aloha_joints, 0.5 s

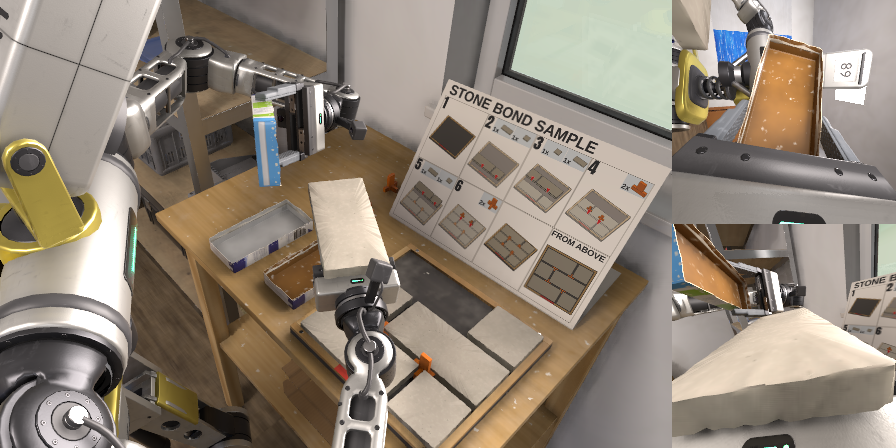R joints 43 33 -63 112 -39 18 -84, 381 89 213, 9 98 16, 100 -9 0, 52. L joints 90 66 -101 95 10 111 -18, 297 231 309, -72 -65 24, 5 30 95, 93. Torso joints 386. Base. Camera 234 -462 726, 18 73 -66, 97 -24 0
[1.565, 1.151, -1.759, 1.656, 0.173, 1.930, -0.308, 0.84, 0.750, 0.576, -1.101, 1.961, -0.689, 0.320, -1.465, 0.48, 0.386, 0.000, 0.000, 0.000]

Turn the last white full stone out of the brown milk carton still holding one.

[1.545, 1.183, -1.592, 1.758, -0.294, 1.942, -1.106, 0.72, 0.748, 0.575, -1.099, 1.961, -0.689, 0.321, -1.467, 0.48, 0.387, 0.000, 0.000, 0.000]
